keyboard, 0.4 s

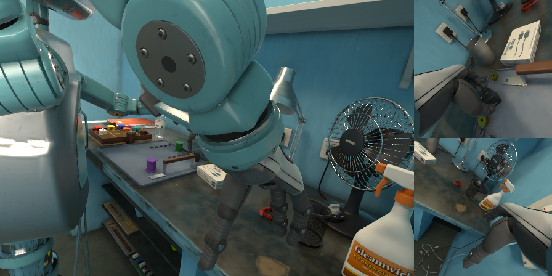R 75 171 205, 0 100 0, 86 0 50, 96, tips 15 -12 123, 21 106 124, 4 106 125. L -3 323 954, 0 100 0, -100 0 0, 43, tips 15 -17 124, 21 -75 125, 4 -75 125. Base. Camera 376, 3 25 97, 99 -13 0

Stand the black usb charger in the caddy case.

L> d1 f3 x14 thumb 0 -6 0 index 0 7 0 middle 0 7 0
